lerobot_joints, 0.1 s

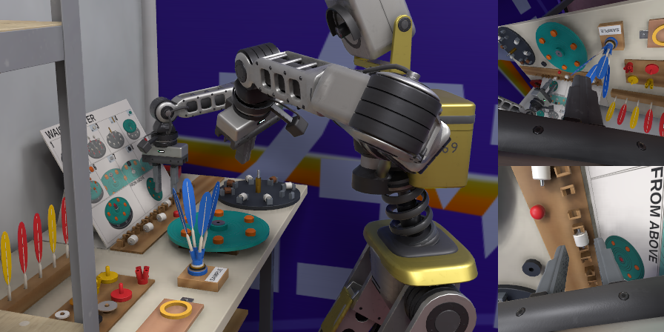R joints 76 66 -86 83 -95 81 -50, 461 -423 62, 0 0 -100, 92 -38 0, 33. L joints 128 63 -105 132 -54 59 -164, 310 99 291, 6 -57 -82, 77 55 -33, 0. Torso joints 394. Base. Camera 416 1164 582, -10 -95 -28, -99 11 1
{"right_j1.pos": 76.1, "right_j2.pos": 66.5, "right_j3.pos": -85.5, "right_j4.pos": 83.4, "right_j5.pos": -94.5, "right_j6.pos": 81.3, "right_j7.pos": -50.4, "right_grip.pos": 30, "left_j1.pos": 128.4, "left_j2.pos": 62.6, "left_j3.pos": -105.0, "left_j4.pos": 132.3, "left_j5.pos": -53.7, "left_j6.pos": 59.4, "left_j7.pos": -163.8, "left_grip.pos": 0, "t1.pos": 393.8, "forward.pos": 0.0, "left.pos": 0.0, "turn_left.pos": 0.0}

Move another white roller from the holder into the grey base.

{"right_j1.pos": 76.0, "right_j2.pos": 66.6, "right_j3.pos": -85.4, "right_j4.pos": 83.4, "right_j5.pos": -94.4, "right_j6.pos": 81.1, "right_j7.pos": -50.6, "right_grip.pos": 30, "left_j1.pos": 128.4, "left_j2.pos": 62.6, "left_j3.pos": -105.1, "left_j4.pos": 132.3, "left_j5.pos": -53.7, "left_j6.pos": 59.4, "left_j7.pos": -163.9, "left_grip.pos": 0, "t1.pos": 393.8, "forward.pos": 0.0, "left.pos": 0.0, "turn_left.pos": 0.0}
